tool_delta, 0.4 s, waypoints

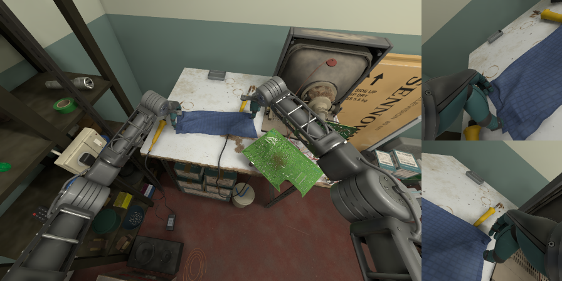R 196 503 510, 0 100 -1, 17 1 99, 37, tips 15 21 124, 21 72 125, 4 73 125, -12 73 122. L -168 555 517, 0 100 2, -13 2 -99, 65, tips 15 -4 124, 21 -84 126, 4 -84 125, -13 -85 122. Base. Head 8 55. Camera 1320, 0 82 57, 100 0 0

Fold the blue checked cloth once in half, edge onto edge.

R500500500500500500499t500500500i500500500m500500500r500500500 L502506500498500495508t500501500i500494499m500496500r500496500 B500500500 E500500
